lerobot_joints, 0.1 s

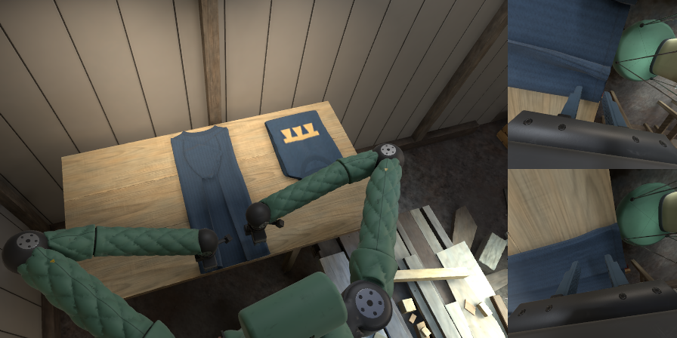R joints 89 43 -103 139 -102 82 12, 481 -90 65, 1 0 -100, -100 9 -1, 45. L joints 103 40 -121 142 78 -68 8, 452 107 49, 0 0 -100, -100 5 0, 38. Torso joints 623. Base. Camera 11 166 1430, 48 -23 -85, -35 -94 5
{"right_j1.pos": 89.2, "right_j2.pos": 42.8, "right_j3.pos": -103.1, "right_j4.pos": 138.6, "right_j5.pos": -101.6, "right_j6.pos": 81.7, "right_j7.pos": 11.8, "right_grip.pos": 41, "left_j1.pos": 103.1, "left_j2.pos": 40.2, "left_j3.pos": -120.9, "left_j4.pos": 141.8, "left_j5.pos": 78.0, "left_j6.pos": -68.3, "left_j7.pos": 8.2, "left_grip.pos": 34, "t1.pos": 623.0, "forward.pos": 0.0, "left.pos": 0.0, "turn_left.pos": 0.0}

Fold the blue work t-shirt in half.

{"right_j1.pos": 88.3, "right_j2.pos": 42.6, "right_j3.pos": -103.5, "right_j4.pos": 140.3, "right_j5.pos": -103.0, "right_j6.pos": 81.9, "right_j7.pos": 13.5, "right_grip.pos": 36, "left_j1.pos": 102.9, "left_j2.pos": 40.1, "left_j3.pos": -121.0, "left_j4.pos": 141.8, "left_j5.pos": 77.7, "left_j6.pos": -68.3, "left_j7.pos": 8.4, "left_grip.pos": 34, "t1.pos": 623.1, "forward.pos": 0.0, "left.pos": 0.0, "turn_left.pos": 0.0}
